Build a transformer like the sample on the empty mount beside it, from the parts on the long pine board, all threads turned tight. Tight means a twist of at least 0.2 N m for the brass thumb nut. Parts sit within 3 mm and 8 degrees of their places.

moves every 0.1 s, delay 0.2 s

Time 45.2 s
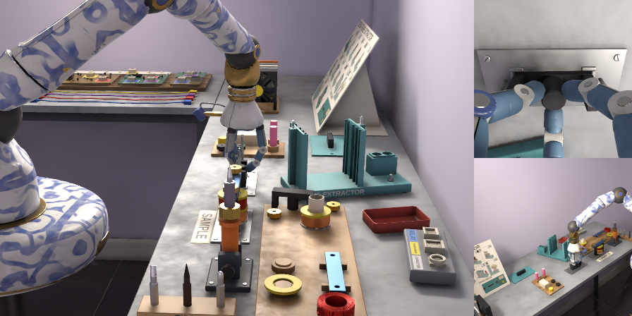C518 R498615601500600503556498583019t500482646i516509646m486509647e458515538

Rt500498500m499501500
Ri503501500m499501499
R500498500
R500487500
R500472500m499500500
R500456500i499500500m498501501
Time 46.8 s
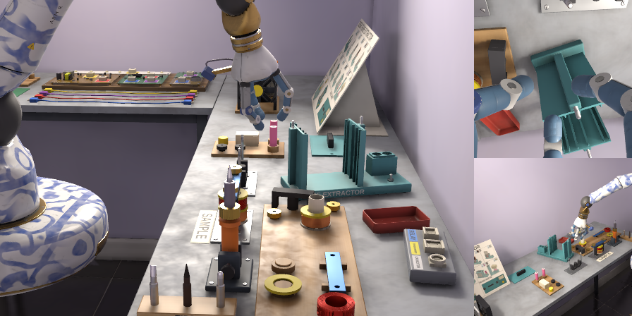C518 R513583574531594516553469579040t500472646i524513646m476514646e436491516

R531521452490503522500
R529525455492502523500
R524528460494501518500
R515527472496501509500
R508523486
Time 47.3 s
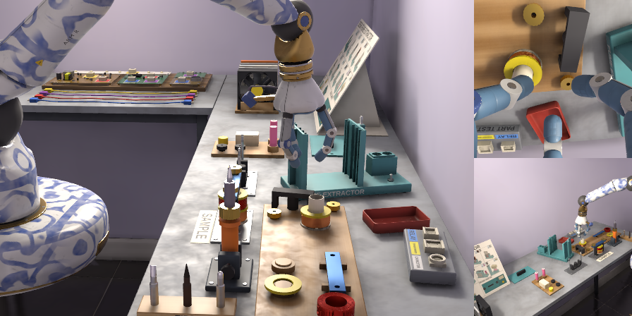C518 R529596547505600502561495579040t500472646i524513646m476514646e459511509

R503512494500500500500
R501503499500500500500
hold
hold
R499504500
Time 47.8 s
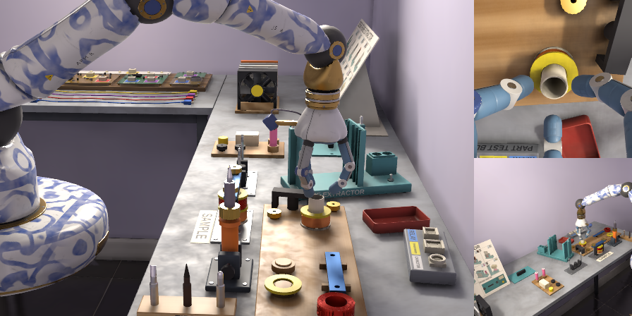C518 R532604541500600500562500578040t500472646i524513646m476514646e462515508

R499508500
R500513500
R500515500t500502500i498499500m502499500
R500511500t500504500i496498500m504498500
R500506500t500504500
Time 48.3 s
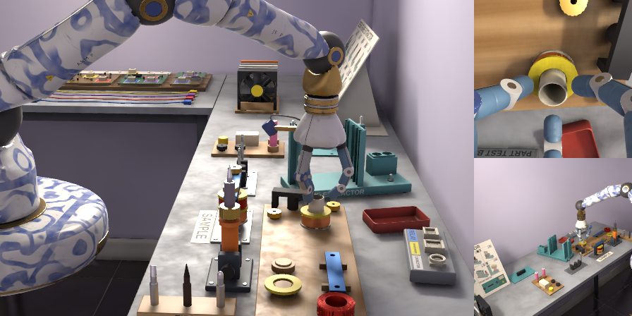C518 R532608541500600500562500578040t500472646i524513646m476514646e463517508

Rt500504500i496498500m504498500
Rt500504500i496498500m504498500
Rt500504500i496498500m504498500
Rt500504500i496498500m504498500
Rt500499500i501500500m504498500
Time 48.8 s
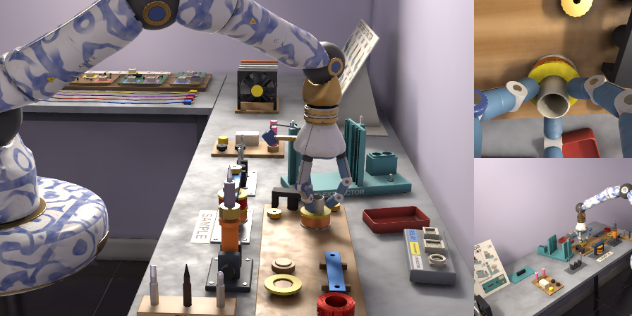C518 R532610541500600500562500578028t500478646i519511646m481511646e463517508

Rt500503499i496498499m503498499
Rt500509497i489494495m510494495
Rt500512495i485492493m513492493
Ri486492493
Ri487492493
R500498501
R499488502
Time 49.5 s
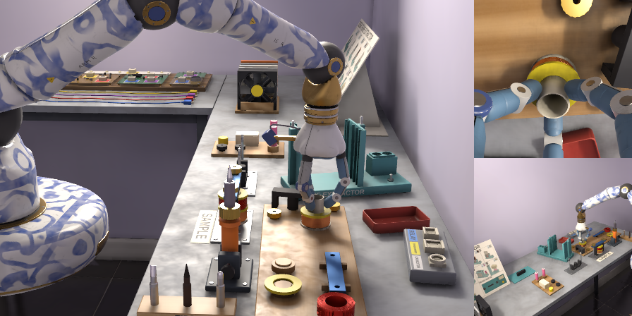C518 R532610541500600500562500578023t500480646i517510646m484510646e463517508

R497475506
R491465515
R485459526i487491492m513492492
R480461536500499500500t500512494i485490491m515491491
R477468541500498500500t500513494i483489490m517491490
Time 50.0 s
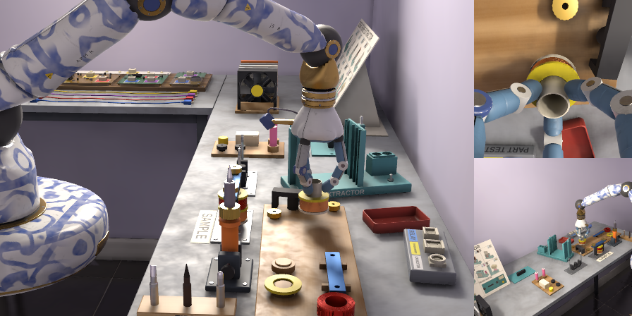C518 R529599546500600500562500578023t500480646i517510646m484509646e458510512

R475473545500498500500t500515493m517491490
R474477546500498500500e491492518
R473480548500498501500i483489490e493495519
R473482548500498501500
R473486548500497500500
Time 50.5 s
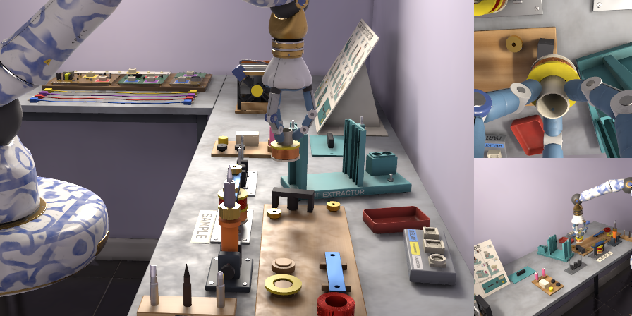C518 R516583570501600500559500581022t500480646i517510646m484509646e452504522

R473492548
R474504547500499500500
R477518541500499500500
R485534527
R493542512
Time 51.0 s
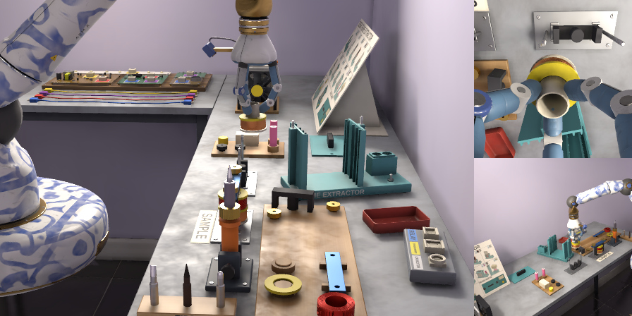C518 R501581596500600499556500583022t500480646i517510646m484509646e450504536

R497536504
R499525500
R500512499
hold
hold
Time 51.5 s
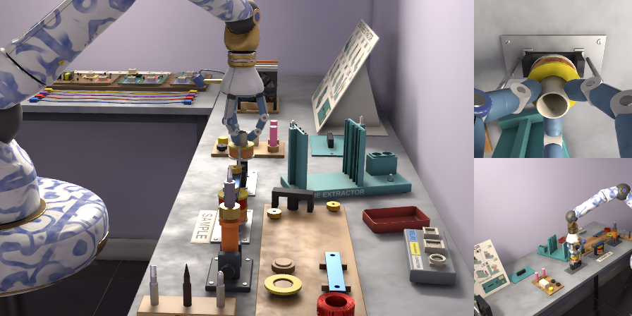C518 R498599602500600499556500583022t500480646i517510646m484509646e454509539

R499499500
Ri483488490m517491491
R500503500500500502500
R500506500501500503500
R500506500
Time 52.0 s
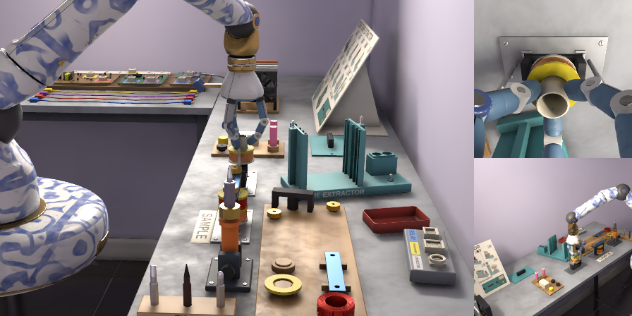C518 R498600602499600500556501583022t500480646i517509646m484509646e454510539

R500504500
R500504500
R500505500
R499507499
R499509499
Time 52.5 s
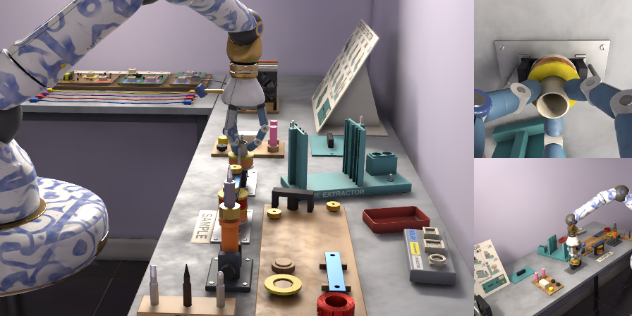C518 R498604602498600500556501583023t500480646i517509646m484509646e456511539

R500509500
R500509500t500511495i487491493m512493494e505506500
R500508500t500504498i495497498m504497498
R500505499t500499500i501500500m499500500
R500501500t500499500i501501500m499501500
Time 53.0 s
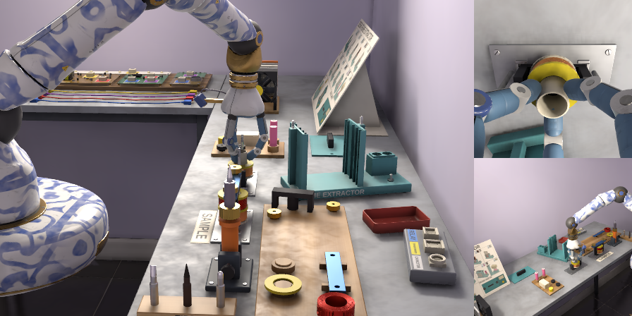C518 R498609602498600500556501583023t500480646i517509646m484509646e457514539

Rt500498500i501501500m499501500
Rt500498500i502501500m499501500
Rt500497500i503501500m498502500
Rt500498500m498501500
R500495500i502501500m497501500
R500482500
R501467497t500496500i503503500m495503500
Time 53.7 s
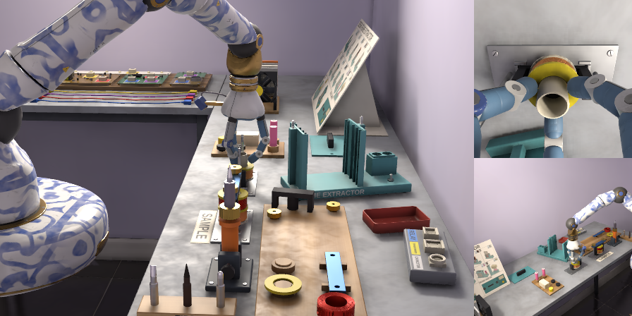C518 R498609602498600500556501583032t500475647i521511647m481512646e457514539

R502454489t500491500i508505500m491505500
R505451477500500498500t500486500i512508500m487508500
R508459460503500494500t500488500i511507500m488507500
R510473448506499489500t500492500
R511484440508499483500
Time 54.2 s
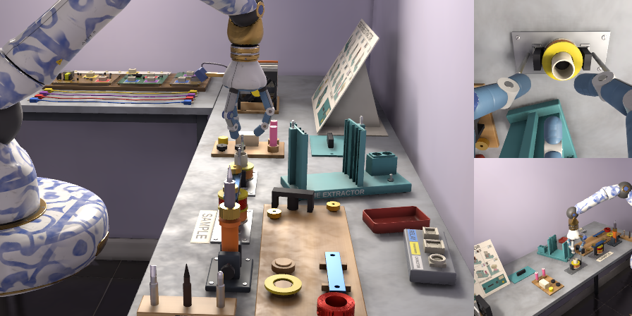C518 R499588595501600502556498583054t500464647i530517647m470517646e448501529

R511493438508499479500
R512498438505499480500
R512500439501500484500
R513501439497500491500e480492485
R514501439494500496500e492498484
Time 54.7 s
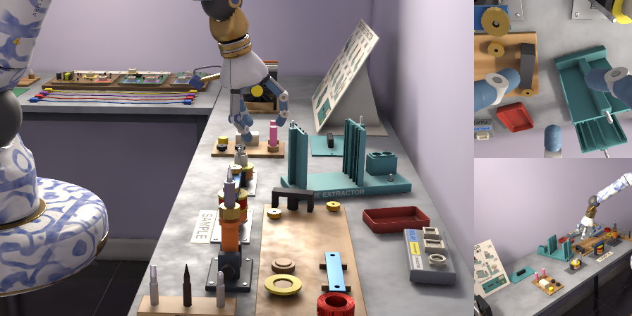C518 R507582562534593514549470582066t500459647i535521647m464521646e424485513

R515501439493500498500
R514501439493500498500
R514501438493500499500
R514501439493500500500
R514500439493500501500
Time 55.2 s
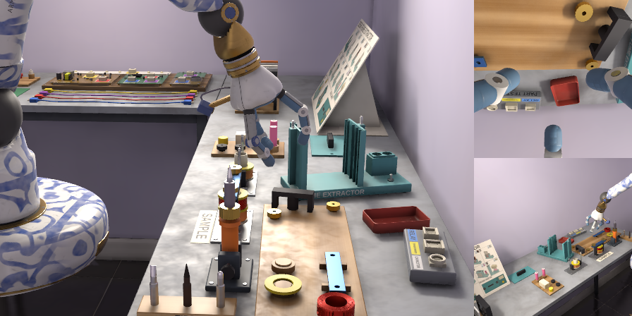C518 R515583527541591505546475585066t500459647i535521647m464521646e422486504

R514500440494500504500
R516500439495500511500
R517502439498499518500
R517507439501499521500
R516515441503499521500
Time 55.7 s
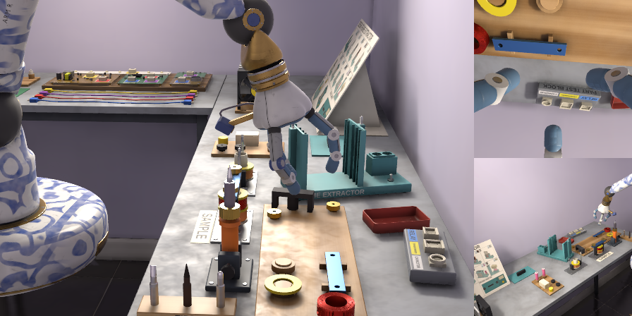C518 R523583493529595495547490588066t500459647i535521647m464521646e432494489

R514526446503500516500
R512538457502500510500
R507549474e521536483
R503551488499500501500e512526487
R501540497
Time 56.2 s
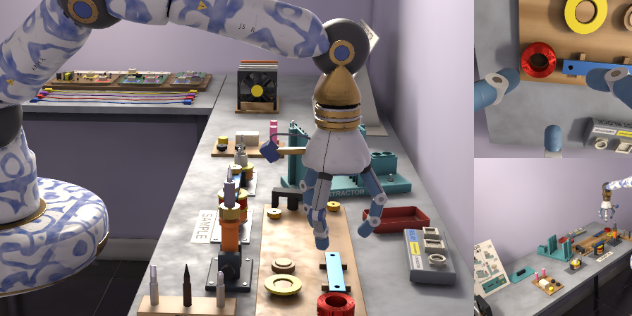C518 R530597464500600501547499588066t500459647i535521647m464521646e451519475

R500526500
R500511501
hold
R500500501
hold
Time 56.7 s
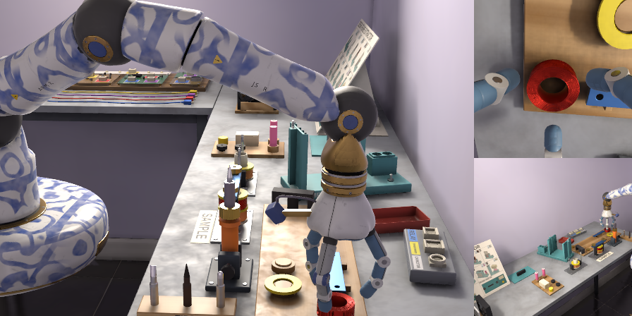C518 R530613462500600500547500588066t500459647i535521647m464521646e454524473

R500501500
R501504500
R502508501
R501513501
R500513500t500505500i496497500m503498500
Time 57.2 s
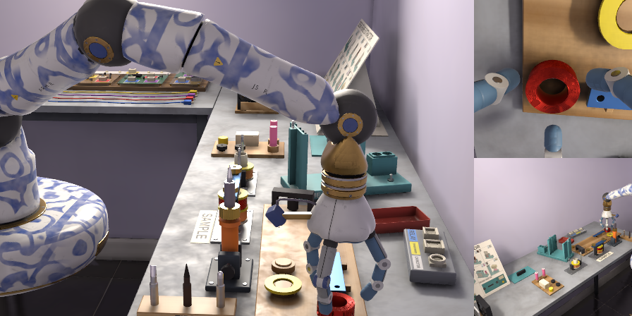C518 R530615463500600500547500588066t500459647i535521647m464521646e454525473

R500509500m504498500
R500505500t500505500i496497500m504498500
Rt500505500i495497500m504498500
Rt500505500i495497500m504498500
Rt500505500i495498500m504498500
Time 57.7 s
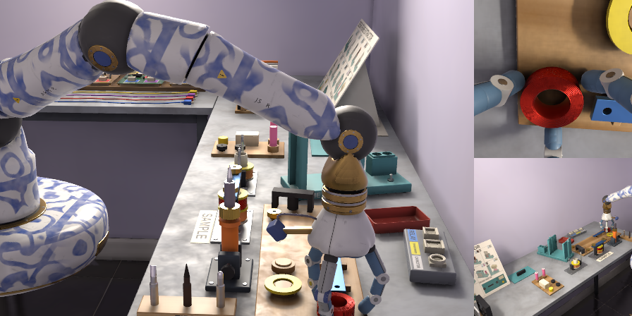C518 R531619463500600500547500588056t500465647i531518647m468519646e455527473

Rt500499500i499500500m504498500
Rm503498501
Rm503498501
Rm504497500
Rm505497500
Rt500502499i498498499m503498499
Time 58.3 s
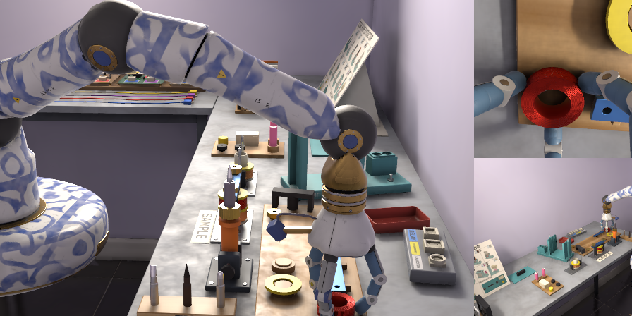C518 R531619463500600500547500588051t500465647i529517647m473515647e455527473

Rt500508498i491494497m509495497
Rt500513496i485491494m515492493
Rt500514496i482490493m517490493
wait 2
R500486500
R500470500
R500453500
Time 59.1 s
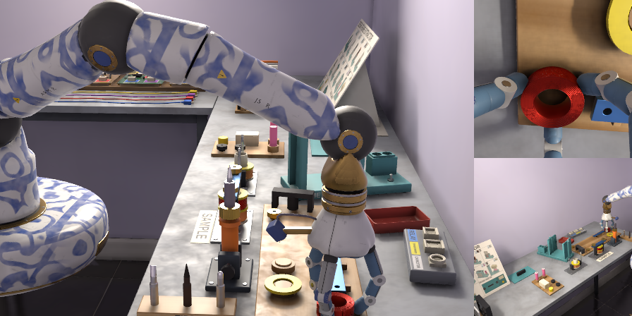C518 R531617463500600500548500588047t500467646i527516646m475514646e455526473

R500443502
R497440512
R494445525500500498500
R490459540498500492500
R486474553497500486500
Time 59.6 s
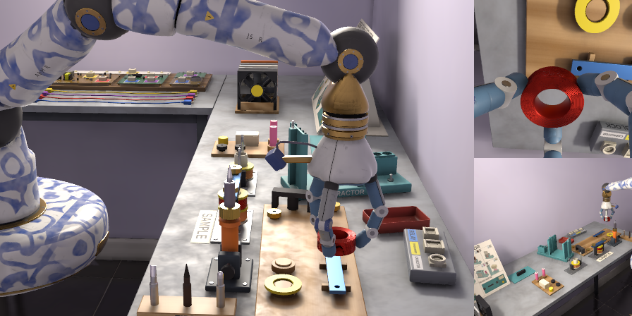C518 R529589468502600500548500588047t500467646i527516646m475514646e448512479

R483486560497501481500
R483495561498502478500e455459532
R483500561501501481500
R483502561504500486500
R485502561506500492500
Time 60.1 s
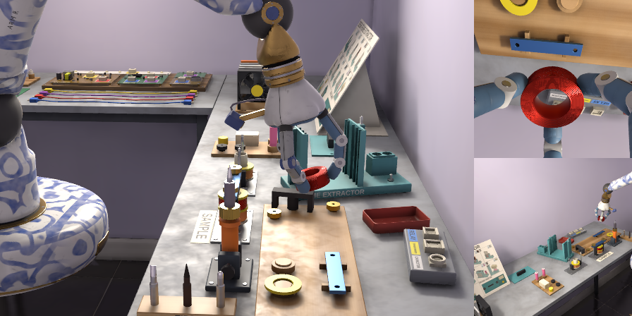C518 R522582500535594495547487587047t500467646i527516646m475514646e426489495

R486502561507500498500
R486502561507500501500
R486502561507500502500
R486502561507500502500
R486502561507500502500
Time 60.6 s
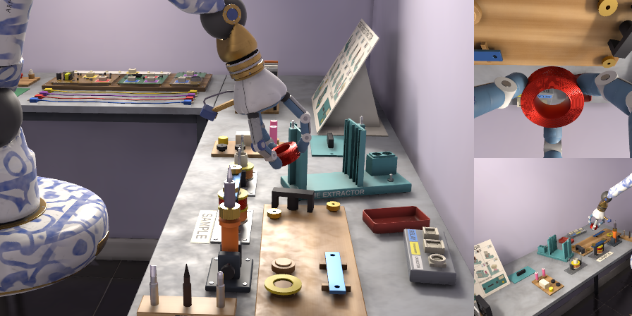C518 R514583534541591505546474585047t500467646i527516646m475514646e422485507

R486501561506500504500
R487501561505500507500m517492494
R488502561501501513500
R488503562497501519500
R489507562493500521500
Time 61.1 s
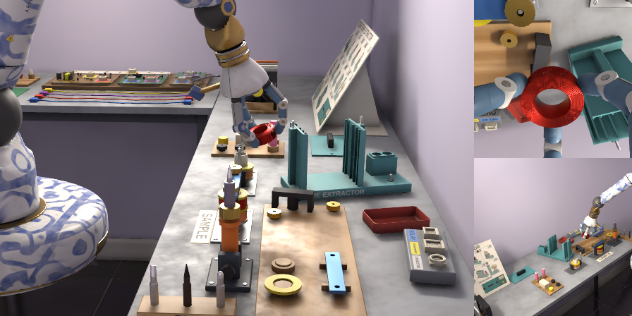C518 R506584568529595512551473582047t500467646i527516646m475515647e430488516

R489512560492500519500
R489522554493501513500e538539540
R490530544496500507500
R494530527
R497525511500500500500
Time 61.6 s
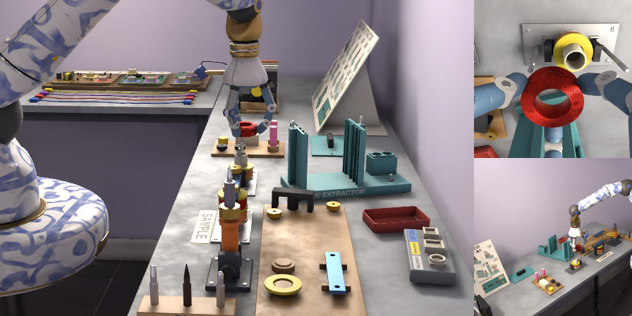C518 R499594599500600500556500583047t500467646i528516646m475515647e453507536

R499514502
hold
hold
hold
R500499500
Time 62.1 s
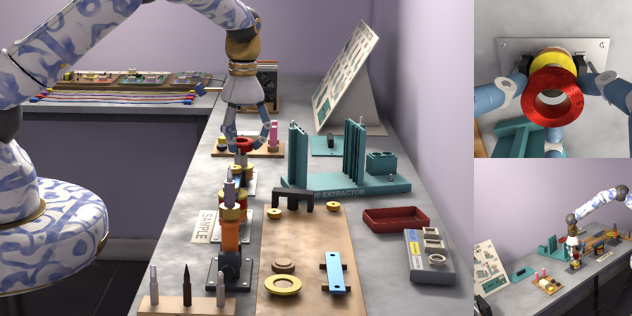C518 R498602602500600500556500583047t500467646i528516646m475515647e455511539

R500500500
R500502500
R500505499
R500508499
R500510500
R499513500
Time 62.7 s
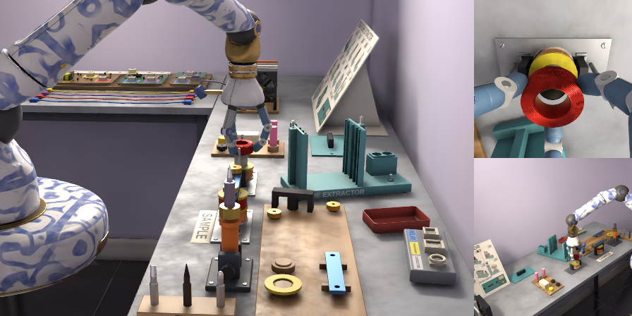C518 R498604602500600500556500583047t500467646i528516646m475515647e456511539

R499515500t500510497i487493496m512493495
R500512500t500503499i495498499m504498499
R500507500t500499500i501500500m499500500
Rt500499500i501500500m499501500
R500500499t500498500i502501500m499501500
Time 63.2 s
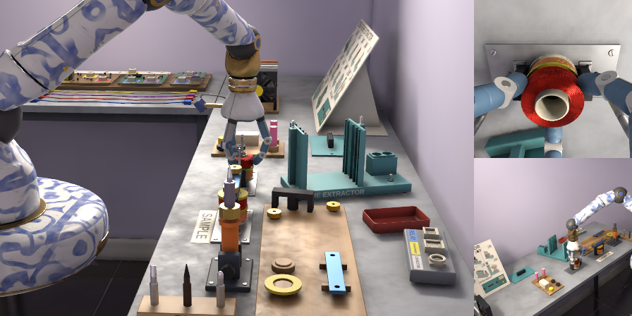C518 R498611602500600500556500583049t500466646i528517647m474515647e457514540

Rt500498500i502501500m498501500
Rt500494500i505503500m494503500
R500500500t500495500m493504500
Rt500498500
hold
R500494500
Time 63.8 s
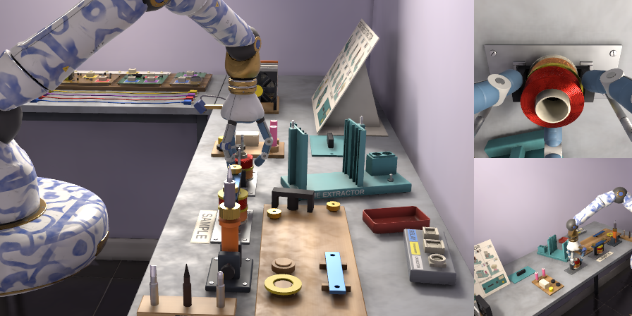C518 R498611602500600500556500583062t500460646i533520647m468519647e457514540

R500481500
R500466498
R500453495
R502449485501500499500t500498500i501500500m499501500
R503454469502500497500
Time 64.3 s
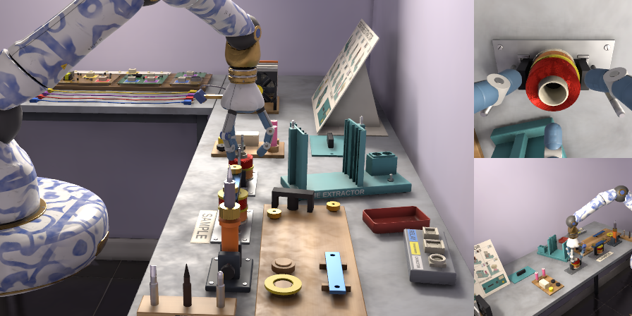C518 R498600601500600500556500583063t500461646i534520647m466520647e453508537

R504464455504500493500
R505475445507499487500e458462455
R504486441508499483500e448464459
R504493439507499481500
R504496440503499483500
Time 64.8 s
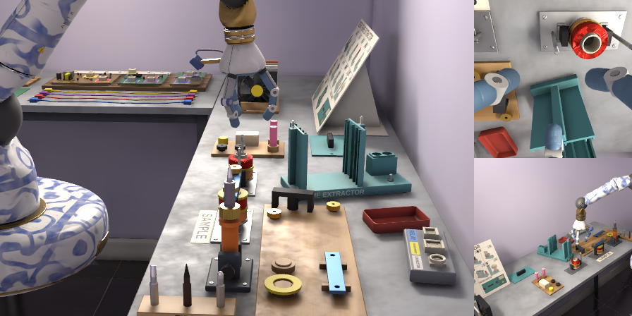C518 R501580579516598509554484583065t500459646i535520647m465521647e433489518

R505498439499499489500
R507498439496499493500
R508497440494500497500
R507497439493500499500
R506498440493500500500
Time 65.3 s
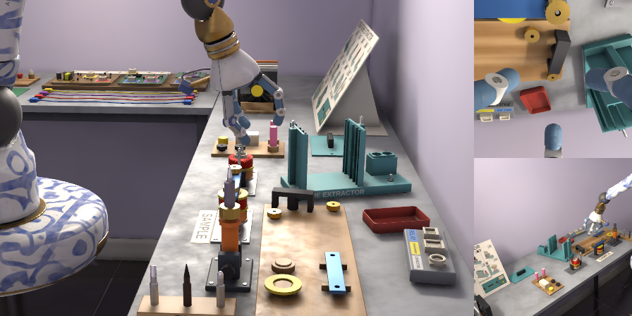C518 R505578546539592511546471584065t500459646i535520647m465521647e413482512

R507497440493500503500
R508497440493499509500
R509498440495499515500
R510501440497499520500e536518461
R509507441499499520500e540525458
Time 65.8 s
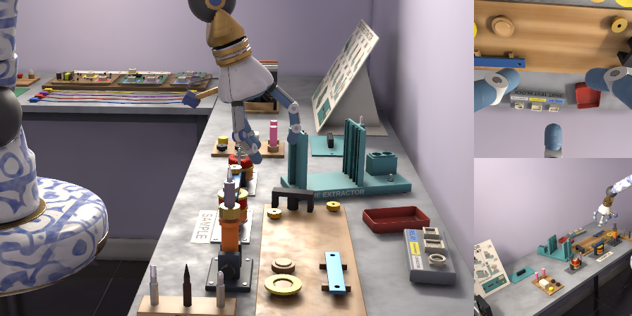C518 R509577512530595500547485587065t500459646i535520647m465521647e417484503

R509517443500499517500
R507529451501499513500
R505544465
R503553480
R501555493499501500500
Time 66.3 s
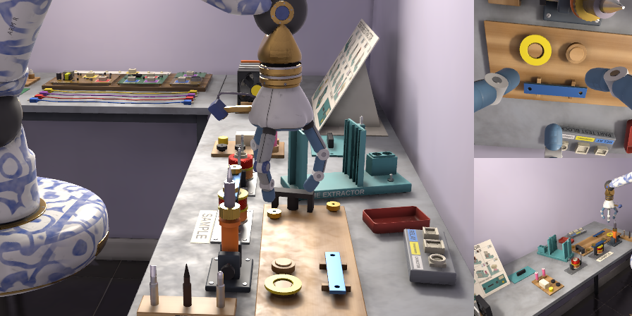C518 R512587482500600501547499588065t500459646i535520647m465521647e436499484

R500550500
R500537502
R500523501
hold
R500502501
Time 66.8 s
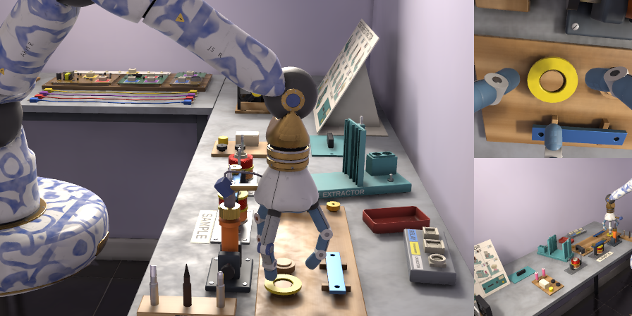C518 R513612478500600500548500588065t500459646i535520647m465521647e444507479

hold
hold
R500504500
R500509500
R501510500
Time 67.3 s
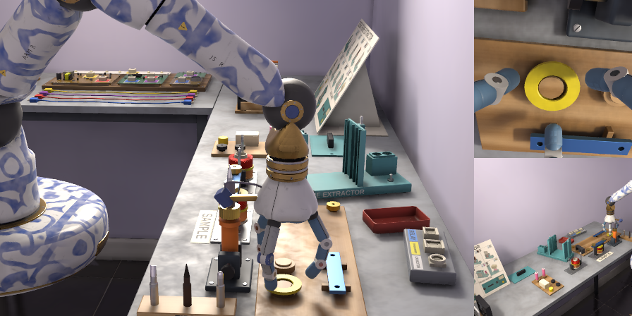C518 R513614479500600500548500588065t500459646i535520647m465521647e444508479

R501509499t500502500i497499500m503498500
R500506499t500505500i495498500m505497500
R499504500
Rt500505500i495497500m505497500
Rt500505500i496497500m505497500
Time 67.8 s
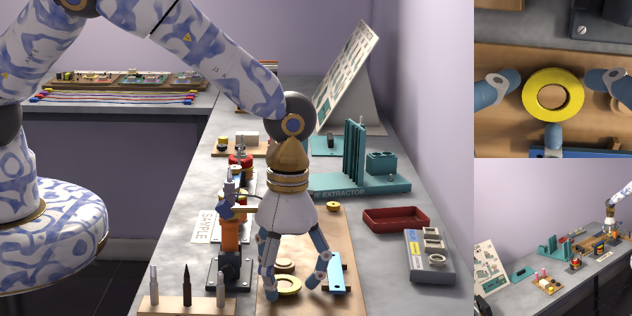C518 R513618478500600500548500588059t500462646i532519647m468519647e446510479

Rt500505500i496497500m505497500
Rt500502500i496498499m504497499
Rt500507498i490494496m510493496
Rt500512496i484491494m516490493
Rt500514495i483490493m518490492
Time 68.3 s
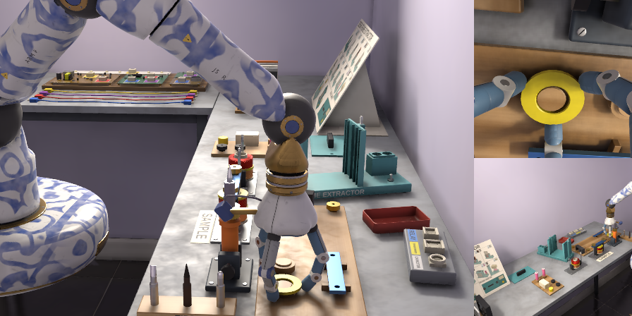C518 R513619479500600500548500588052t500465647i529517647m472517647e446509479

R500500500i484491494m517490493
R500498500
R500486500
R500471500
R500454500
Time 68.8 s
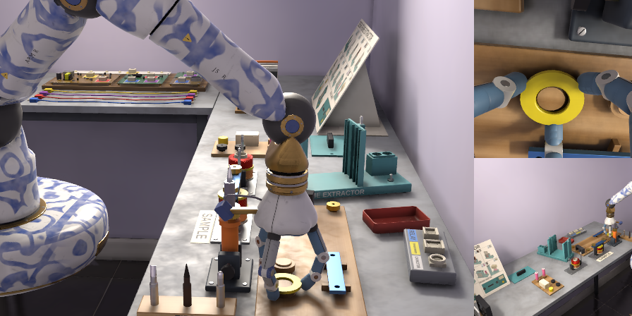C518 R513616479500600500548500588050t500466646i528516646m473517647e445508479

R500443501
R500438507
R498441515500500500500e482481514
R496453533499500496500e477477520
R493466550499500491500
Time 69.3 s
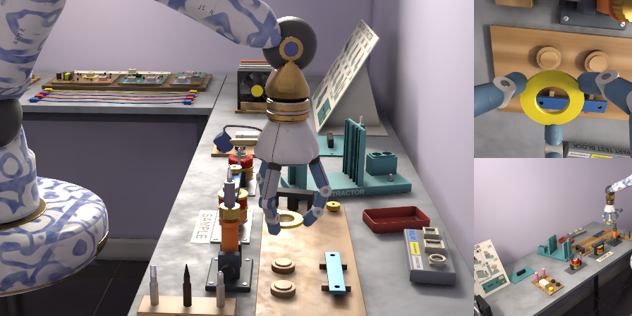C518 R512587482501600500548500588050t500466646i528516646m473517647e435497485

R490481560499501484500
R490493563500501480500
R490500563503501480500i483492494m515489493
R490504563505501483500
R491505562507501490500
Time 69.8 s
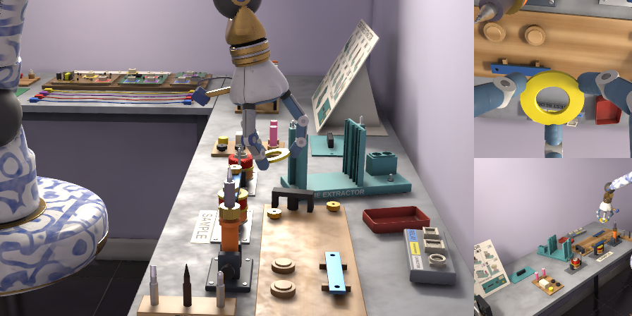C518 R509577514530595499547486587050t500466646i528516646m473517646e416483505

R492505564508500496500
R493505563508500500500
R493505564508500502500
R493504563506500504500
R493504563504501508500
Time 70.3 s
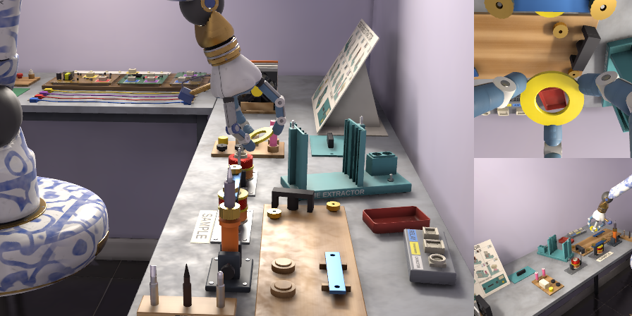C518 R504580549538592511547471584050t500466646i527517646m472516646e415482513

R495505564500501514500
R495507564496501519500
R496513562493501519500
R495521560492501517500i485490494m517490494
R495532550494500512500
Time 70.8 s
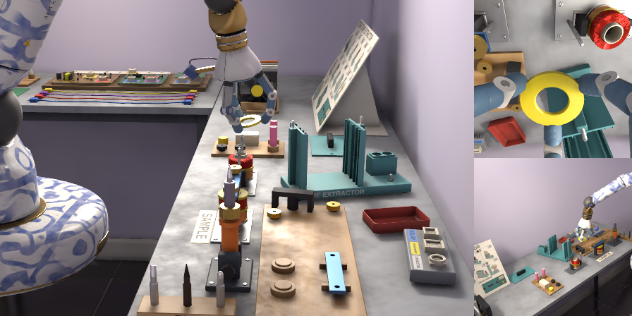C518 R500584584512599507555488583050t500466646i527517646m472516646e440494523

R495541539497500506500e529536532
R497537522499500502500
R499527508
R500514501
hold
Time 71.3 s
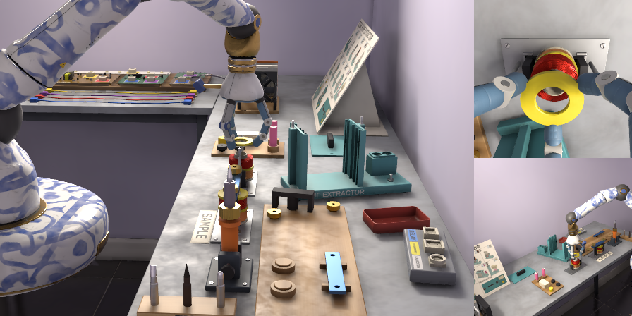C518 R497602602499600499556501583050t500466646i528516646m472516646e455511539

hold
hold
R500500500
hold
R500503500
R500507500
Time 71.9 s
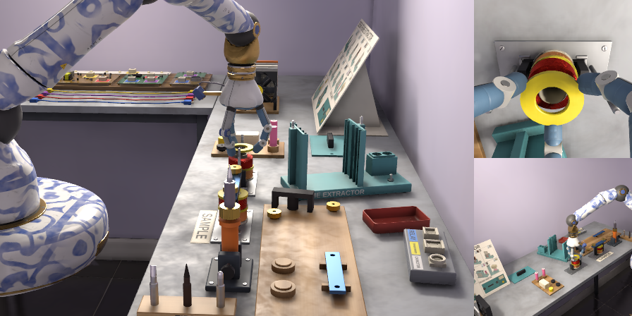C518 R497604602500600500556500583050t500466646i528516646m472516646e455511538

R500508500
R500507500t500510497i488493496m512492496
R500506500t500503499i496498499m504497499
R500505500t500499500i501500500m499500500
Rt500499500i501501500m499501500
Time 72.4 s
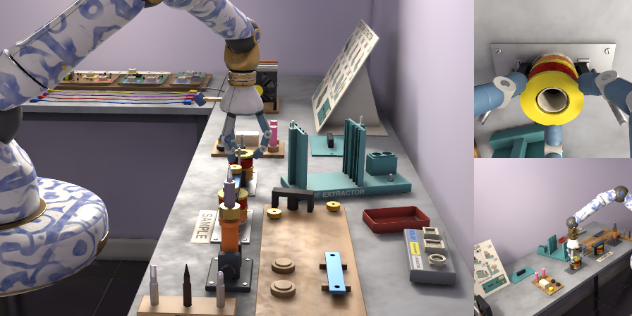C518 R497608602500600500556500583051t500466646i528516646m472516647e456513539

Rt500498500i502501500m499501500
Rt500498500i502501500m498501500
Rt500496500i505502500m495503500
Ri504502500
Rm497502500
R500495500
